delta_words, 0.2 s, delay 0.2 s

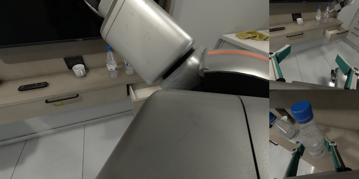R -30 364 676, -66 64 39, 62 18 76, 62. L -316 269 11, 17 47 86, 96 13 -25, 144. Camera 1243, 0 69 72, 100 0 0

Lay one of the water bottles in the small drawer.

R right 30 up 20 near 41 tipnear 15 cw 13 tipleft 4 close 10 L near 1
